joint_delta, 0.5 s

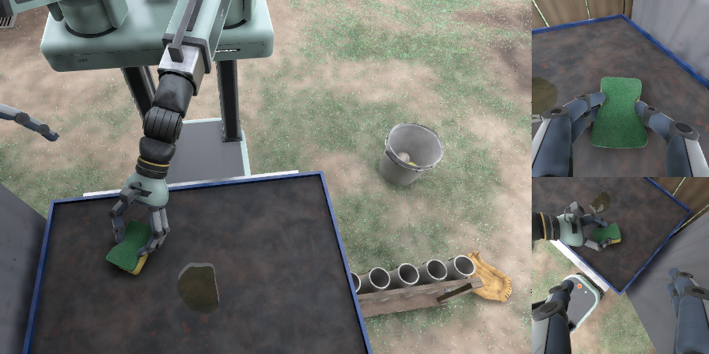R joints 15 113 61 20 -97 36, 559 -220 219, 34 27 -90, 70 -72 5, 126, tips 0 -75 146, 12 74 147, -12 74 147. L joints -18 83 49 16 -35 69, 651 -71 31, 66 -38 -65, -50 -86 0, 41, tips 0 28 146, 12 -29 147, -12 -31 147. Torso joints 691. Camera 926 133 706, -50 11 -86, 15 99 4

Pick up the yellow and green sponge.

L518516505515480479488t500499500i500501500m500503500
